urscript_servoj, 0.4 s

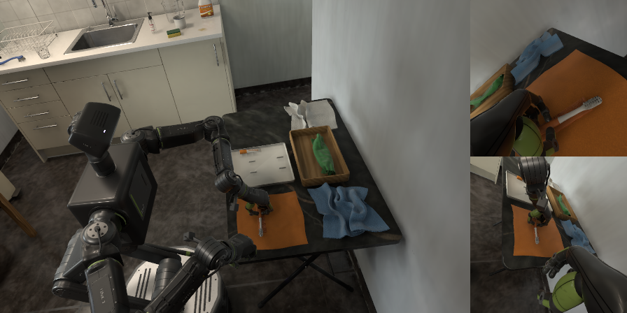R joints 79 70 -68 116 97 -66 -9, 429 -227 119, 0 0 -100, 58 81 0, 28, tips 15 25 125, 24 68 126, 6 68 125, -10 40 66, -21 39 59. L joints 81 22 -92 105 43 -86 89, 498 26 5, 0 1 -100, -100 -7 0, 3, tips 18 -32 107, 20 -54 108, 7 -45 63, -10 -43 56, -22 -42 51. Torso joints 255. Base. Camera 546 -771 1029, -10 74 -66, 99 0 -15
servoj([1.3844, 1.2214, -1.1869, 2.0309, 1.7000, -1.1464, -0.1634]) # right
rq_move(179) # right
set_thumb([0.015, 0.025, 0.125]) # right
set_index([0.024, 0.068, 0.126]) # right
set_middle([0.006, 0.068, 0.125]) # right
set_ring([-0.010, 0.040, 0.066]) # right
set_little([-0.021, 0.039, 0.059]) # right
servoj([1.4141, 0.3926, -1.6076, 1.8383, 0.7553, -1.5006, 1.5596]) # left
rq_move(248) # left
set_thumb([0.018, -0.032, 0.107]) # left
set_index([0.020, -0.054, 0.108]) # left
set_middle([0.007, -0.045, 0.063]) # left
set_ring([-0.010, -0.043, 0.056]) # left
set_little([-0.022, -0.042, 0.051]) # left
set_torso([0.255])
set_base([0.000, 0.000, 0.0000])

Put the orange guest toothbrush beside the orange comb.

rq_move(180) # right
set_middle([0.006, 0.068, 0.126]) # right
set_ring([-0.010, 0.041, 0.065]) # right
servoj([1.4075, 0.3765, -1.6065, 1.8240, 0.7517, -1.5243, 1.5880]) # left
rq_move(255) # left
set_thumb([0.018, -0.033, 0.106]) # left
set_index([0.020, -0.051, 0.106]) # left
set_ring([-0.011, -0.042, 0.056]) # left
set_base([0.000, 0.000, 0.0001])
